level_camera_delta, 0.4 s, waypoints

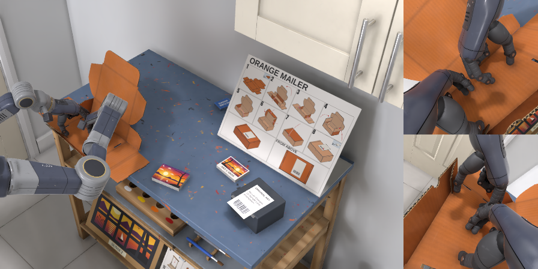R -350 1242 1329, 0 100 0, -63 0 78, 40, tips 15 19 124, 23 74 125, 6 74 125, -10 41 66, -22 39 59. L -435 1230 1370, 8 99 6, -83 10 -55, 57, tips 14 -13 125, 23 -85 126, 7 -85 126, -10 -40 66, -22 -39 60. Base. Camera 2039, 0 68 74, 100 0 0

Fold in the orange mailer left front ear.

R500510498499500500501t501500500i501499500m501502501r500500500l500500500 L500502499500500500506t503506500i500501500m500500500r500500500l500500500 B500500500
